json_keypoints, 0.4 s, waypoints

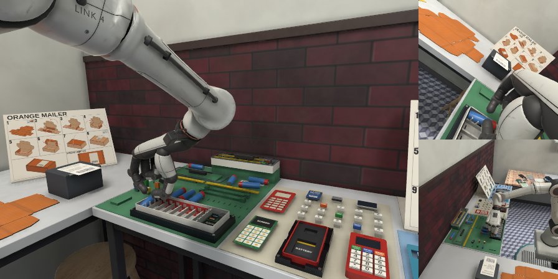R 546 202 37, -2 18 -98, -2 98 18, 5, tips 23 48 154, 25 85 157, 9 64 90, -14 60 80, -32 59 73. Base. Camera 97 -271 309, 83 53 -20, 53 -85 -3
{"arm": {"points": [548.4, 181.1, 154.9, 546.3, 190.3, 34.6, 545.9, 214.6, 39.0], "thumb": [23.4, 48.4, 154.5], "index": [25.1, 85.2, 156.9], "middle": [9.3, 63.6, 89.9], "ring": [-14.3, 59.9, 80.2], "little": [-31.7, 59.0, 72.6]}, "base": [0.0, 0.0, 0.000]}

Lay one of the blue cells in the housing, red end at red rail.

{"arm": {"points": [569.8, 202.2, 166.6, 570.1, 190.4, 46.6, 569.8, 215.2, 46.7], "thumb": [23.6, 48.2, 154.4], "index": [25.0, 85.1, 156.9], "middle": [8.3, 61.9, 104.0], "ring": [-14.3, 57.9, 88.2], "little": [-30.7, 56.0, 80.6]}}
